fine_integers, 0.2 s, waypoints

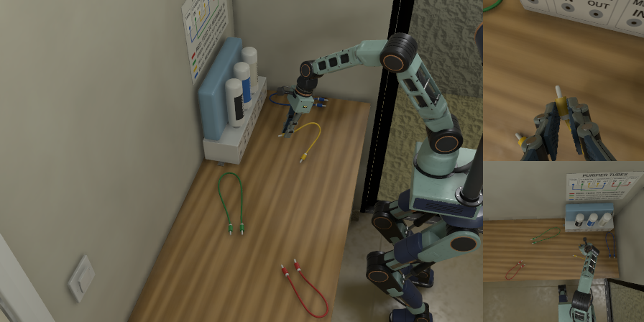R 577 -56 87, 28 17 -94, 51 -86 0, 14. Base. Camera 265 1442 1472, 23 -67 -71, -96 -26 -6
57657,-5553,8665,-29063,-7951,-4910,1358,0,0,0

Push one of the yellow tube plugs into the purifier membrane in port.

60841,-8580,8865,-30440,-4056,-4800,11,-21,10,-1
